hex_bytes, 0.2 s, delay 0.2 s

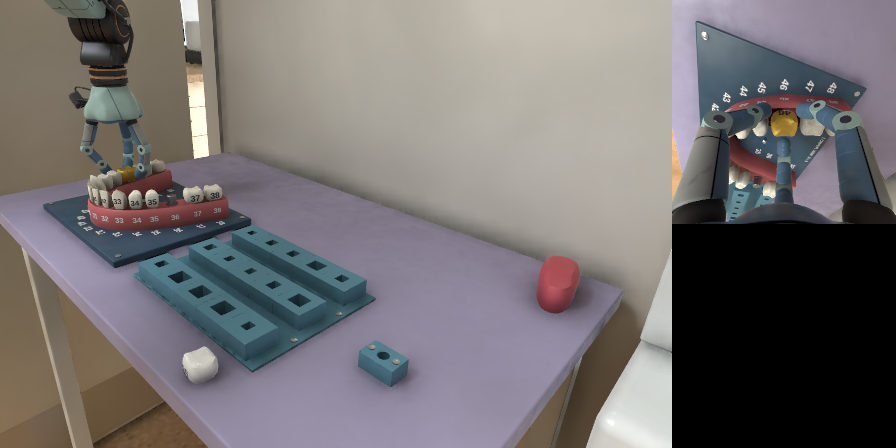R -386 266 841, 0 100 0, 81 0 59, 43, tips 0 -25 146, 21 12 146, -34 20 147. Base. Camera 335, 1 40 92, 100 -4 0

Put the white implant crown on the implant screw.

78B7EE6F67FC805799B19800800800800800800800800800800800800
